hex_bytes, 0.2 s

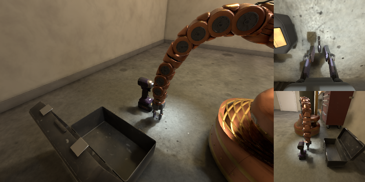R 131 609 605, 0 100 0, 83 0 -56, 29. Camera 627, -1 55 83, 100 1 0

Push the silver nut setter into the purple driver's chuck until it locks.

800800800800800800FF0
